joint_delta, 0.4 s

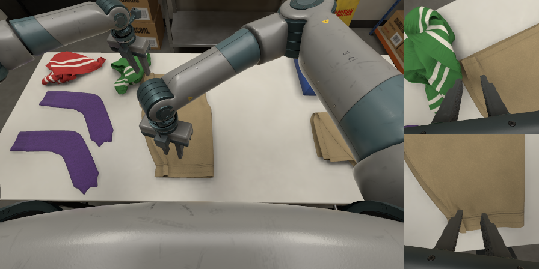R joints 83 0 -106 118 -102 78 -44, 349 94 879, -5 0 -100, -27 -96 1, 37. L joints 76 38 -87 87 73 -77 34, 704 246 880, 15 -2 -99, -27 -96 -2, 37. Torso joints 752. Base. Head 0 63. Camera 120 2 1456, 45 0 -89, 0 -100 0

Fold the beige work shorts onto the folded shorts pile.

R513570515482513502615506 L509537489576529486326506 B500500500
